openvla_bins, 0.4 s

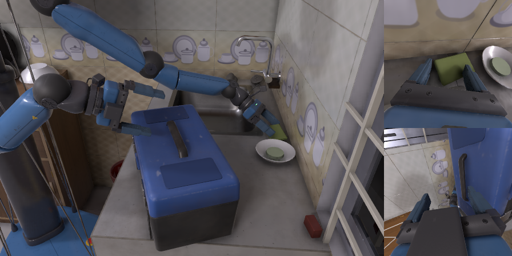R -96 -36 720, 90 19 40, -36 84 40, 94. L 312 -2 1144, 74 67 -4, -44 43 -79, 76. Camera 616, 0 -85 -52

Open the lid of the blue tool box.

128 129 127 128 128 128 255 121 136 115 127 128 127 102
